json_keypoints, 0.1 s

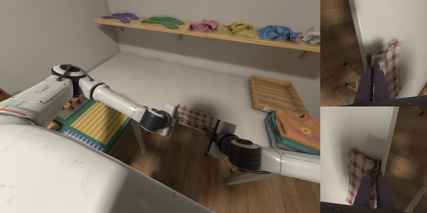R 474 -74 805, 65 21 -73, -74 0 -67, 11. L 473 79 802, 65 -21 -73, 75 0 67, 4. Base. Head 24 49. Camera 141 32 1279, 60 26 -76, 41 -91 0
{"right": {"points": [395.7, -99.4, 891.8, 485.7, -74.4, 814.9, 462.6, -74.5, 794.1]}, "left": {"points": [394.7, 104.0, 890.0, 481.9, 79.1, 810.5, 463.9, 79.2, 794.4]}, "base": [0.0, 0.0, 0.000], "head": [0.418, 0.860]}

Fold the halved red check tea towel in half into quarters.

{"right": {"points": [405.5, -99.4, 891.8, 493.4, -74.4, 813.0, 474.6, -74.5, 796.0]}, "left": {"points": [404.5, 104.1, 890.9, 490.2, 79.2, 810.1, 475.3, 79.2, 796.8]}}
